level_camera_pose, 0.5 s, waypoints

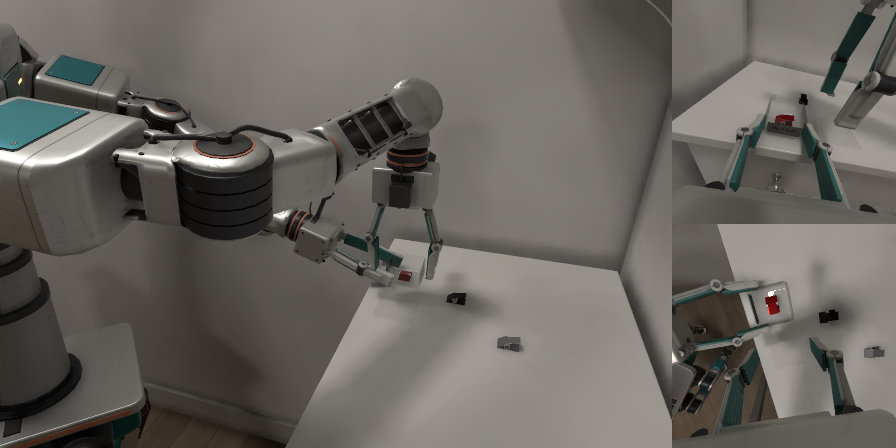R 114 414 727, 1 100 0, 94 -1 -33, 86. L 101 467 808, 90 31 -31, -32 0 -95, 63. Camera 485, 0 42 91, 100 0 0
R528603432501600500594499467086 L525617452590531469468500405063

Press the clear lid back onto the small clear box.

R526610424500600500595500467086 L525617452590531469468500405054
